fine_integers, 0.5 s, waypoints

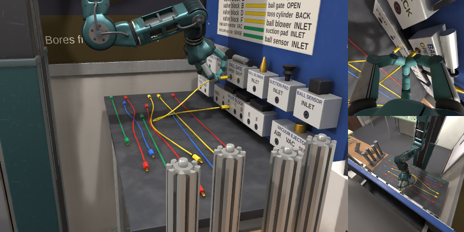R 460 44 149, 62 0 -78, 41 -86 32, 0, tips 0 -9 138, 5 3 135, -9 5 138. Base. Camera 55 -895 375, 25 91 -34, 97 -26 1
45996,4380,14865,27099,7577,9456,42,0,-906,13771,520,301,13496,-906,523,13800,0,0,0

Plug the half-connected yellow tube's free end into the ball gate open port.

47016,4292,15119,25890,7250,11592,178,0,692,12555,-932,-551,12095,945,-577,11992,4,0,1
